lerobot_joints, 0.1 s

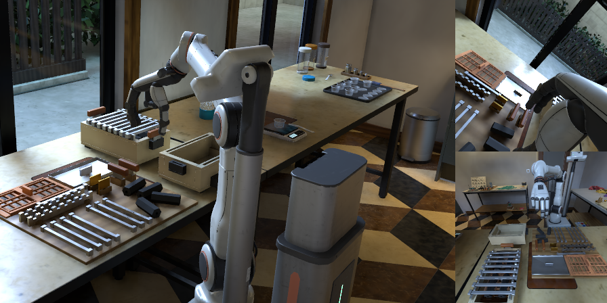R joints 38 -4 89 3 78 -64, 528 -236 254, 3 0 -100, 100 0 3, 83, tips 22 8 177, 34 109 178, 9 114 178, -14 57 94, -30 55 85. Torso joints 237. Base. Camera -575 1061 867, 49 -79 -38, -83 -55 8
{"j1.pos": 38.2, "j2.pos": -4.5, "j3.pos": 88.9, "j4.pos": 3.1, "j5.pos": 77.6, "j6.pos": -64.0, "grip.pos": 61, "thumb_x.pos": 21.7, "thumb_y.pos": 7.6, "thumb_z.pos": 176.5, "index_x.pos": 33.7, "index_y.pos": 109.4, "index_z.pos": 178.1, "middle_x.pos": 8.6, "middle_y.pos": 114.0, "middle_z.pos": 178.0, "ring_x.pos": -13.8, "ring_y.pos": 56.7, "ring_z.pos": 94.2, "little_x.pos": -30.5, "little_y.pos": 55.2, "little_z.pos": 84.5, "t1.pos": 236.7, "forward.pos": 0.0, "left.pos": 0.0, "turn_left.pos": 0.0}

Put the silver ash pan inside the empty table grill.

{"j1.pos": 34.9, "j2.pos": -1.4, "j3.pos": 90.2, "j4.pos": 6.2, "j5.pos": 68.7, "j6.pos": -60.1, "grip.pos": 46, "thumb_x.pos": 21.7, "thumb_y.pos": 19.6, "thumb_z.pos": 176.5, "index_x.pos": 33.7, "index_y.pos": 97.5, "index_z.pos": 178.1, "middle_x.pos": 8.6, "middle_y.pos": 102.0, "middle_z.pos": 178.0, "ring_x.pos": -13.8, "ring_y.pos": 56.8, "ring_z.pos": 94.0, "little_x.pos": -30.2, "little_y.pos": 55.2, "little_z.pos": 84.4, "t1.pos": 236.7, "forward.pos": -0.1, "left.pos": -0.2, "turn_left.pos": 0.0}
